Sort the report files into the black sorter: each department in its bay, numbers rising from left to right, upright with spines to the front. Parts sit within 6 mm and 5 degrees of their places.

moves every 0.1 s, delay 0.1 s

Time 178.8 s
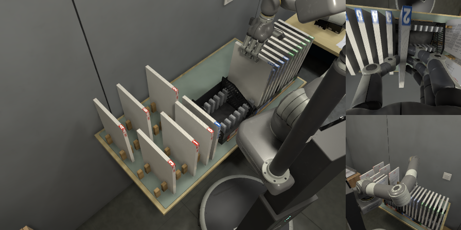C555 R589724490493600494427491432010t500481675i530515678m500515678r470514678e678660442

R496530496501500498500e500512507
R496522496501500498500e500512507
R498514498
R500507499
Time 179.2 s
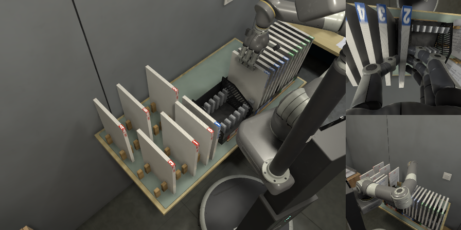C555 R587736489495600496427494432010t500481675i530515678m500515678r470514678e678666445

R500504499
hold
hold
hold
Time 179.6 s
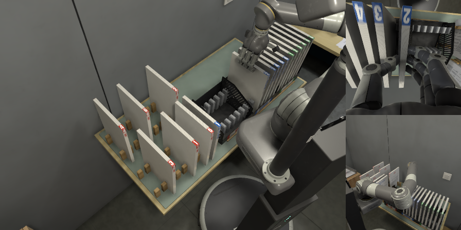C555 R588738488496600496427494432010t500481675i530515678m500515678r470514678e678666445

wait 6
R500501500t500512496i500493498m500494498r500491497
Rt500502500i500499500m500499500r500498500
Rt500499500i500501500m500501500r500501500
R500501500t500498500i500503500m500503500r500503500
R500501500t500496499i500504499m500504499r500504499
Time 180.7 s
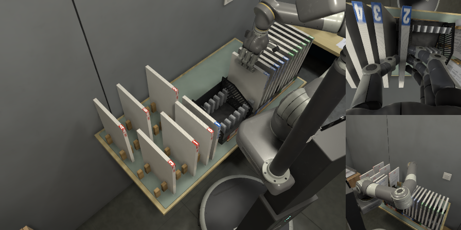C555 R588738488496600496427494432012t500480676i530516678m500516678r470515678e678666445

Rm500504500
Rt500496500
Ri500501500
R501498501t500497500
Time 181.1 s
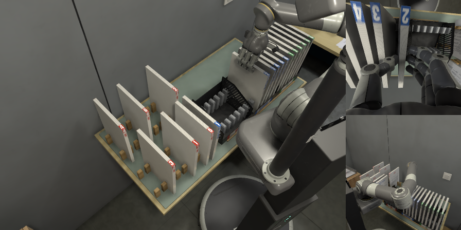C555 R587738488496600496427494432018t500478675i530520677m500520678r470519677e678666445

R501493501t500497500
R499486499t500497500
R494481494t500499500i500501500m500501500r500502500
R486480486t500502500e494492503
